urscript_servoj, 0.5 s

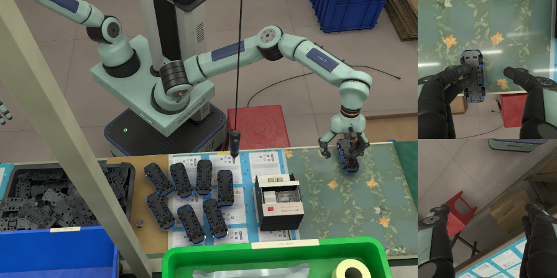R joints -9 28 0 81 -47 90 -101, 623 -225 87, 0 0 -100, 0 100 0, 152, tips 0 -92 177, 15 90 178, -15 90 178. L joints -31 -51 -76 61 -88 102 27, -86 893 67, 19 20 -96, 70 -71 -1, 66, tips 0 46 174, 15 -42 173, -15 -42 173. Torso joints 232. Camera 750 1076 1293, -39 -39 -83, -67 74 -3
servoj([-0.1647, 0.4900, 0.0040, 1.4057, -0.8249, 1.5775, -1.7666]) # right
rq_move(0) # right
set_thumb([0.000, -0.092, 0.177]) # right
set_index([0.015, 0.090, 0.178]) # right
set_middle([-0.015, 0.090, 0.178]) # right
servoj([-0.5364, -0.8966, -1.3216, 1.0728, -1.5316, 1.7768, 0.4653]) # left
rq_move(145) # left
set_thumb([0.000, 0.046, 0.174]) # left
set_index([0.015, -0.042, 0.173]) # left
set_middle([-0.015, -0.042, 0.173]) # left
set_torso([0.232])

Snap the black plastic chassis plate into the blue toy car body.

servoj([-0.5372, -0.8951, -1.3212, 1.0739, -1.5240, 1.7851, 0.4700]) # left
rq_move(144) # left
set_thumb([0.000, 0.045, 0.172]) # left
set_index([0.015, -0.044, 0.174]) # left
set_middle([-0.015, -0.044, 0.173]) # left
